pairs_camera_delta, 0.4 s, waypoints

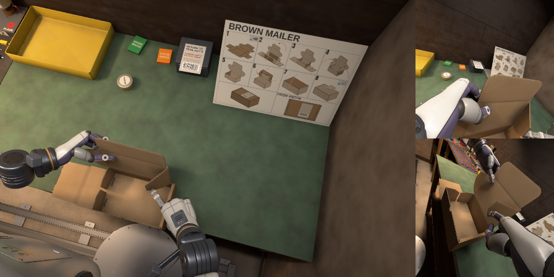R -95 218 847, -7 23 97, -48 -86 18, 0, tips 27 83 88, 35 134 105, 5 40 64, -10 37 58, -21 38 55. L -263 43 822, 82 36 45, -22 92 -33, 0, tips 16 -40 124, 21 -52 126, 4 -51 125, -13 -50 122, -27 -49 109. Base. Camera 1871, 1 -33 -94

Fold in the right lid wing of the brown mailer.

R: position x=-17 y=-23 z=+10 rotation rx=-0.4 ry=+0.6 rz=+1.7 thumb thumb_x=+0 thumb_y=+0 thumb_z=+0 index index_x=-15 index_y=+16 index_z=-17 middle middle_x=+0 middle_y=-1 middle_z=+0 ring ring_x=+0 ring_y=-1 ring_z=+1 little little_x=+1 little_y=+0 little_z=+0 | L: position x=+0 y=+3 z=+4 rotation rx=-0.5 ry=-0.4 rz=-0.1 thumb thumb_x=-1 thumb_y=-31 thumb_z=-17 index index_x=-1 index_y=+22 index_z=-11 middle middle_x=+0 middle_y=+7 middle_z=-3 ring ring_x=+1 ring_y=+3 ring_z=-1 little little_x=+0 little_y=+2 little_z=-1 | base forward=+0 left=+0 turn_left=+0.0
